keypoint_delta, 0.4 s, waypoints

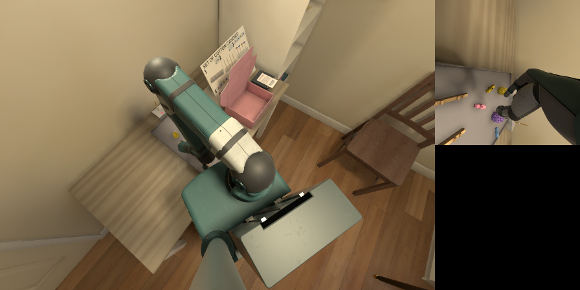R -151 853 391, 4 77 64, -100 0 7, 15, tips 15 26 124, 15 68 126, 7 44 74. Base. Head -30 66. Camera 943, 0 91 41, 100 0 0

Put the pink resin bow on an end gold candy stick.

R505536498498498502507498502t500500500i500500500m500500500 B500500500
